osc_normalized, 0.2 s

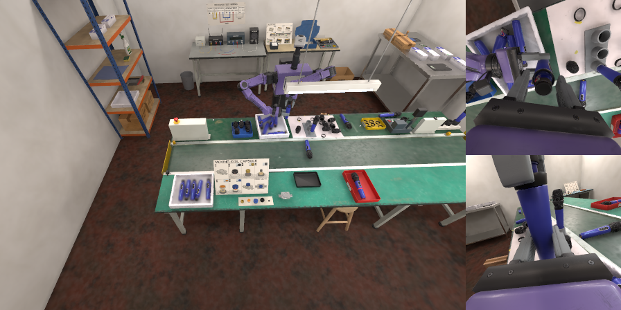R 382 -84 174, 30 95 0, 95 -30 0, 36. L 380 -91 269, 0 0 -100, 50 87 0, 54. Base. Camera 1938 -713 1481, -63 3 -77, 7 100 -2

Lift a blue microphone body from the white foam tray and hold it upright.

[0.000, 0.000, 0.000, 0.000, 0.000, 0.000, 0.45, 0.001, 0.000, 0.150, 0.000, 0.000, 0.000, -0.14, 0.000, 0.000, 0.000]
